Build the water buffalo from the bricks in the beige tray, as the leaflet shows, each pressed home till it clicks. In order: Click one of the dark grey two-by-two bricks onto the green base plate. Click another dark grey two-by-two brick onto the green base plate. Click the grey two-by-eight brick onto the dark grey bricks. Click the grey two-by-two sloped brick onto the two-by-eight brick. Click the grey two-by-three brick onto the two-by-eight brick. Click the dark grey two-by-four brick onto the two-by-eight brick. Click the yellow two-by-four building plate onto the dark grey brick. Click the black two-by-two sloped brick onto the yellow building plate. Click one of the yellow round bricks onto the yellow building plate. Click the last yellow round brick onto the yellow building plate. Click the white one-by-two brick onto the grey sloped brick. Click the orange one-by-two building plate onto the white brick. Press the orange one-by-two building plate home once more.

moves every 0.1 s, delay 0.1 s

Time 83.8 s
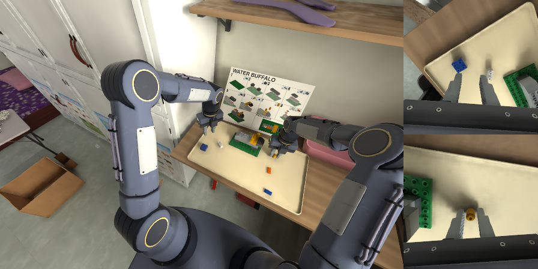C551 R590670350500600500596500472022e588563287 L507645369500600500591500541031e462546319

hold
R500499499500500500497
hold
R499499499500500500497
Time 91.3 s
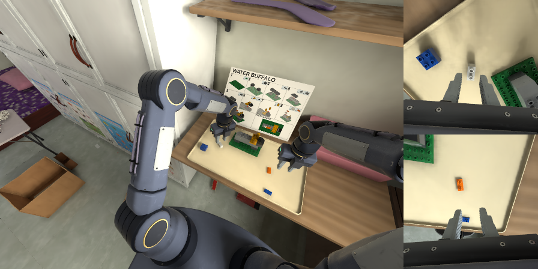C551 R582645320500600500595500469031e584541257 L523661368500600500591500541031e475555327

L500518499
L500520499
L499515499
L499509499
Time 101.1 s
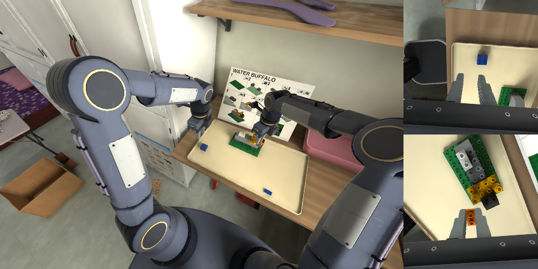C551 R562644357500600499577501564015e580557286 L496634356500600500552500586024e453537302

R479505528501480500500
R489507515501490500500
R495508505
R499506500
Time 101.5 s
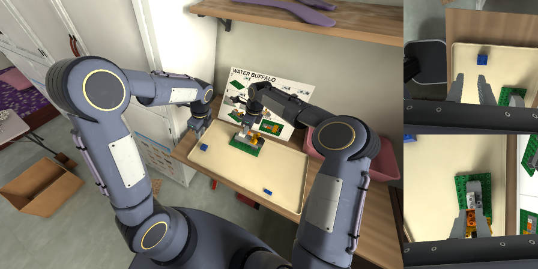C551 R552646370500600500552500586015e574567297 L496634356500600500551500586024e453537302

hold
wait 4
R501499499
hold
hold
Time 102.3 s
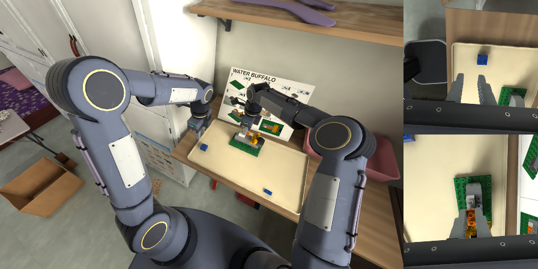C551 R552647371500600500552500586015e574568298 L496634356500600500552500586024e453537302

hold
R500500499
R500502499
R500503499
R500502499
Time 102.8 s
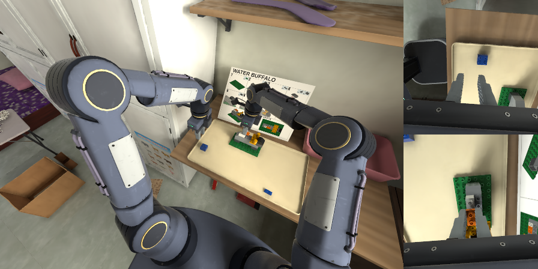C551 R552648371500600500552500586015e574568298 L496634356500600500552500586024e453537302

R500502499
R500502499
R500503499
R500504499
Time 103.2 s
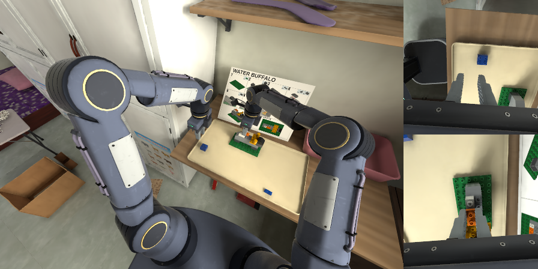C551 R552649371500600500552500586015e574568298 L496634356500600500552500586024e453537302

R500504499
hold
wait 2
R500500499500499500510
R500499499
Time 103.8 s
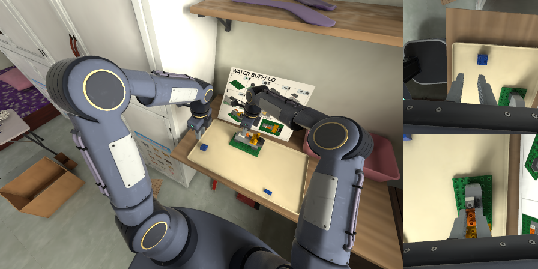C551 R552650371500600500552500586015e574569299 L496634356500600500552500586024e453537303

hold
hold
hold
hold
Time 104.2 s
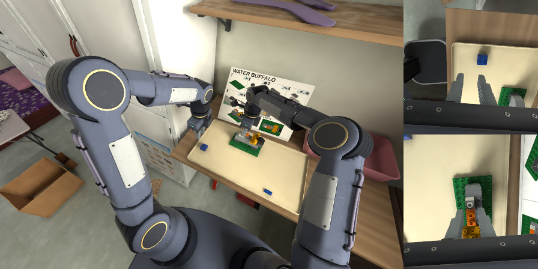C551 R552650371500600500551500586025e574569299 L496634356500600500552500586024e453537302

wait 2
R500494498
R500490498500500500489
R499491499
R499496499
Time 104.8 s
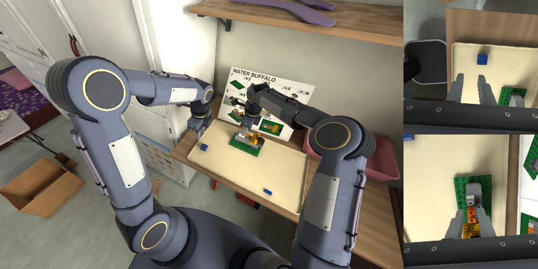C551 R552648371500600500551500586025e574568298 L496634356500600500552500586024e453537302

R500498499
hold
R501499499500500500486
hold
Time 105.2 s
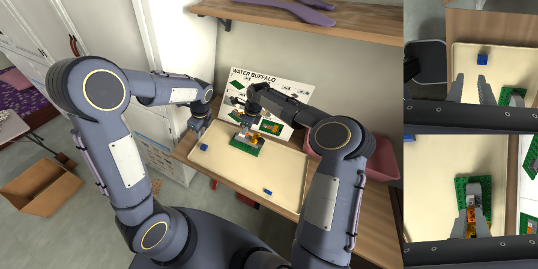C551 R552647371500600500551500586007e573568298 L496634356500600500552500586024e453537302

R500500499
hold
hold
R500501499
R500502499
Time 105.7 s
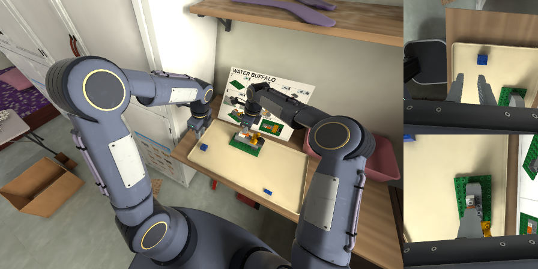C551 R552647371500600500551500586000e573568298 L496634356500600500552500586024e453537302

R500503499
R500503499
R500504499
hold
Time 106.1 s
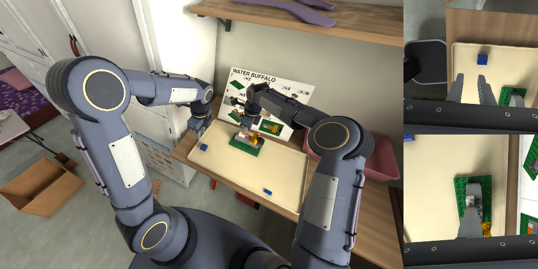C551 R552648371500600500551500586000e573568299 L496634356500600500552500586024e453537303

R500505499
R500504499
R500501499
R500498499
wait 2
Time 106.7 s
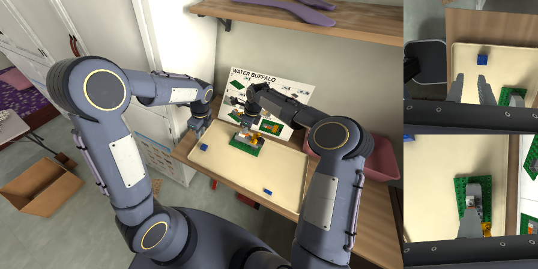C551 R552648371500600500551500586000e573568298 L496634356500600500551500586024e453537303

R500498498
hold
R500497498
R501489498
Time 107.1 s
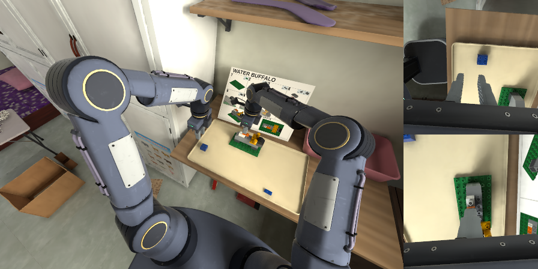C551 R552647371500600500551500586000e573568298 L496634356500600500552500586024e453537302

R503479494
R511473481e514481481
R521472466501500500540e523473469
R528476456500501500540
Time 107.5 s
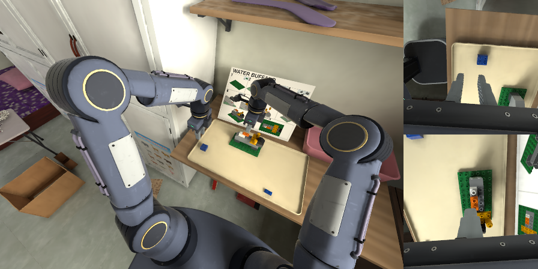C551 R555639366500600500551500586000e576564294 L496634356500600500552500586024e453537302

R530481451500500500540
R530484450499500500540
R529486452499500500540
R522489462499500500540
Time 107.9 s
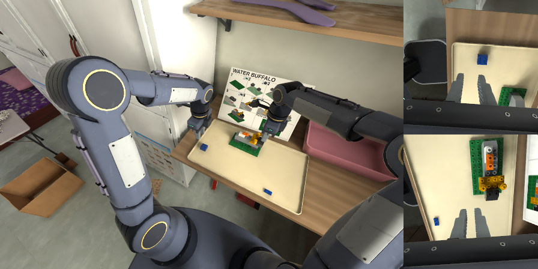C551 R567631346500600500551500586020e585551276 L496634356500600500552500586024e453537303

R516492472500500500540
R510496482500500500538
R506499489
R503500494
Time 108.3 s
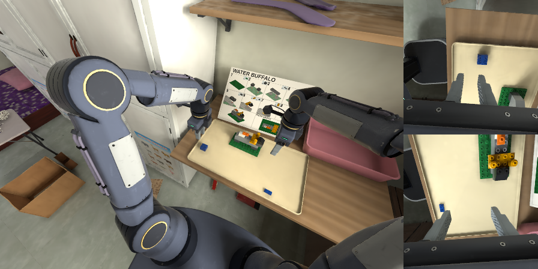C551 R573629336500600501551499586078e588545263 L496634356500600500552500586024e453537303

R501500497
hold
hold
hold
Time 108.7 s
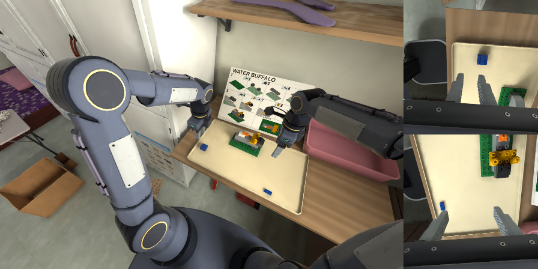C551 R573629335500600500551500586080e589545262 L496634356500600500552500586024e453537303

hold
hold
hold
hold
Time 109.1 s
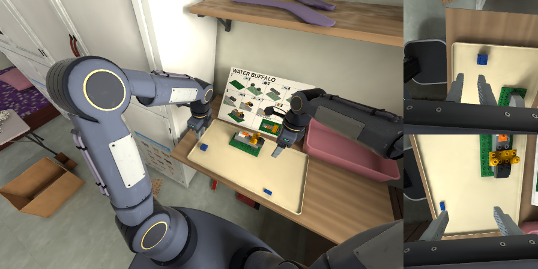C551 R573629335500600500551500586080e589545262 L496634356500600500552500586024e453537303

hold
hold
hold
hold
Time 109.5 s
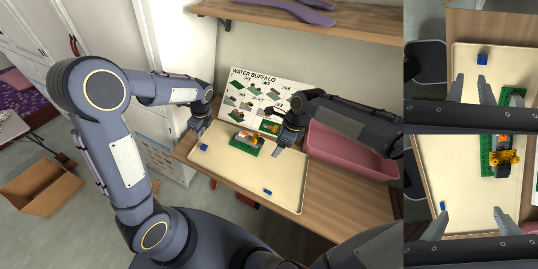C551 R573629335500600500551500586080e589545262 L496634356500600500552500586024e453537303

done
